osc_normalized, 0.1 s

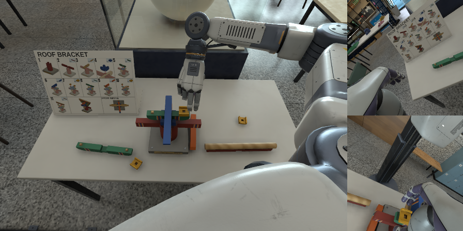R 419 -279 987, -3 -3 -100, -76 65 0, 51, tips 15 13 124, 24 80 125, 6 80 125, -10 40 66, -22 39 59. L 429 351 1044, 0 0 -100, -94 34 0, 96, tips 15 12 123, 21 -106 124, 4 -106 125, -13 -107 122, -28 -104 102. Base. Camera 114 -34 1437, 51 -27 -82, -47 -88 0

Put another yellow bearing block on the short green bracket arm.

[-0.021, -0.093, -0.030, -0.004, 0.001, -0.115, -0.09, 0.000, 0.000, 0.000, 0.000, 0.000, 0.000, 0.000, 0.000, 0.000, 0.000, 0.000, 0.000, 0.000, 0.000, 0.000, 0.000, 0.000, 0.000, 0.000, 0.000, 0.000, -1.00, 0.000, 0.000, 0.000, 0.000, 0.000, 0.000, 0.000, 0.000, 0.000, 0.000, 0.000, 0.000, 0.000, 0.000, 0.000, 0.000, 0.000, 0.000]
